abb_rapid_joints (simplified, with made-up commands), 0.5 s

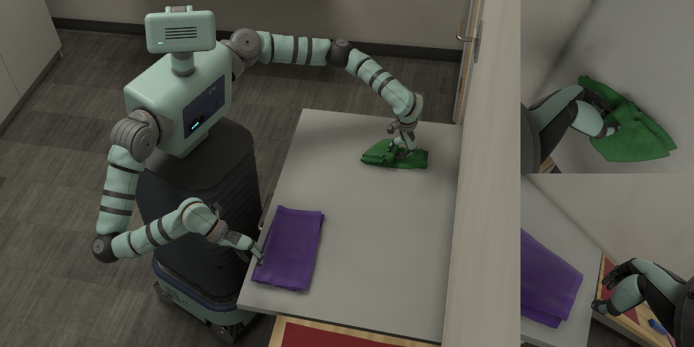R joints 15 50 -3 132 57 -82 52, 484 -269 900, 29 6 -95, 94 19 30, 31, tips 13 18 105, 18 61 105, 3 61 105. L joints 67 58 -56 64 110 -100 64, 561 353 815, -58 -16 -80, -77 -21 60, 16, tips 13 -25 104, 18 -54 105, 3 -54 105. Torso joints 203. Base. Camera 1234 -985 2320, -47 50 -73, 79 61 -10
T_ROB_R: MoveAbsJ [15.5,50.0,-2.8,132.0,57.4,-82.0,52.1], v10, fine, tool0;
T_ROB_R: g_MoveTo 30.5;
T_ROB_R: Set_thumb [13.0,17.7,104.6];
T_ROB_R: Set_index [17.6,61.0,104.9];
T_ROB_R: Set_middle [3.2,60.7,105.0];
T_ROB_L: MoveAbsJ [66.7,58.1,-56.3,63.9,110.3,-99.8,63.8], v10, fine, tool0;
T_ROB_L: g_MoveTo 15.9;
T_ROB_L: Set_thumb [13.1,-25.1,104.3];
T_ROB_L: Set_index [17.8,-53.7,105.0];
T_ROB_L: Set_middle [3.5,-53.6,105.3];
Set_torso [202.7];
Set_base [0.0,0.0,0.0];

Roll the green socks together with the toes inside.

T_ROB_R: MoveAbsJ [15.4,50.1,-2.7,132.2,57.4,-82.0,52.1], v10, fine, tool0;
T_ROB_R: g_MoveTo 30.4;
T_ROB_R: Set_thumb [13.1,17.6,104.5];
T_ROB_R: Set_index [17.6,61.1,104.9];
T_ROB_R: Set_middle [3.3,61.1,105.0];
T_ROB_L: MoveAbsJ [60.9,71.6,-52.6,91.6,89.7,-83.4,74.7], v300, fine, tool0;
T_ROB_L: g_MoveTo 37.9;
T_ROB_L: Set_thumb [13.1,-13.9,104.3];
T_ROB_L: Set_index [17.8,-64.8,105.1];
T_ROB_L: Set_middle [3.5,-65.0,105.3];
Set_base [0.0,0.1,0.0];
